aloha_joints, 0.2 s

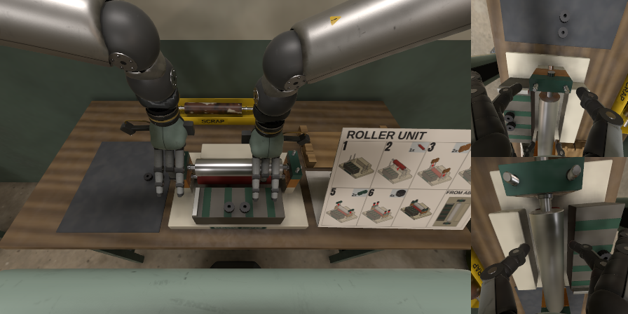R joints 127 18 -121 123 -57 20 11, 417 -72 105, 0 0 -100, -100 0 0, 64, tips 0 -42 145, 23 102 129, 0 40 146, -23 102 129. L joints 129 31 -118 127 -68 23 1, 414 149 139, -1 5 -100, 100 -1 -1, 91, tips 0 55 145, 23 -103 129, 0 -53 147, -23 -103 129. Torso joints 712. Base. Head 0 55. Camera 127 0 558, 57 0 -82, 0 -100 0
[2.258, 0.542, -2.068, 2.223, -1.185, 0.402, 0.024, 0.72, 0.000, 0.055, 0.145, 0.023, -0.103, 0.129, 0.000, -0.053, 0.147, -0.023, -0.103, 0.129, 2.217, 0.323, -2.115, 2.148, -0.987, 0.348, 0.187, 0.51, 0.000, -0.042, 0.145, 0.023, 0.102, 0.129, 0.000, 0.040, 0.146, -0.023, 0.102, 0.129, 0.712, 0.000, 0.000, 0.000, 0.000, 0.959]

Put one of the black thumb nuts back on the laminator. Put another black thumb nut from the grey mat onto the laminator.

[2.319, 0.566, -2.082, 2.214, -1.196, 0.458, -0.016, 0.72, 0.000, 0.055, 0.145, 0.023, -0.102, 0.129, 0.000, -0.054, 0.147, -0.023, -0.103, 0.129, 2.252, 0.334, -2.092, 2.149, -1.004, 0.394, 0.187, 0.51, 0.000, -0.042, 0.145, 0.023, 0.102, 0.129, 0.000, 0.040, 0.147, -0.023, 0.102, 0.129, 0.712, 0.000, 0.000, 0.000, 0.000, 0.959]
